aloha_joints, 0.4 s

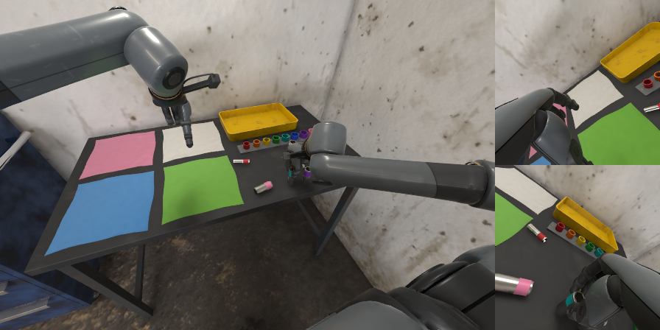R joints -9 93 -6 136 46 -63 73, 489 -344 866, 0 0 -100, 96 -27 0, 13, tips 17 32 123, 25 62 125, 6 61 124, -13 40 59. L joints 103 41 -76 80 -105 78 -117, 605 -49 1024, 0 0 -100, -100 0 0, 71, tips 17 13 122, 29 -105 124, 6 -44 75, -13 -40 67. Torso joints 548. Base. Camera 127 -32 1309, 68 -28 -68, -38 -92 0
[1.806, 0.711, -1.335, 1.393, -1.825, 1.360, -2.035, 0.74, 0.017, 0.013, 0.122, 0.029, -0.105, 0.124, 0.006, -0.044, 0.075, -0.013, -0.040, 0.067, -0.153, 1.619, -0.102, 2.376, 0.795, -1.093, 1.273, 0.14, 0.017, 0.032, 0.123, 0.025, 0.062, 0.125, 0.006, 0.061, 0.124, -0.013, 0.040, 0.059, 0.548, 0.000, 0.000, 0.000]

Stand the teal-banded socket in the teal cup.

[1.805, 0.711, -1.335, 1.394, -1.826, 1.360, -2.034, 0.74, 0.017, 0.013, 0.122, 0.029, -0.105, 0.123, 0.006, -0.044, 0.075, -0.013, -0.040, 0.067, -0.213, 1.647, 0.141, 2.395, 0.978, -1.179, 1.203, 0.00, 0.019, 0.051, 0.117, 0.024, 0.051, 0.121, 0.006, 0.052, 0.120, -0.013, 0.041, 0.058, 0.549, 0.000, 0.000, 0.000]
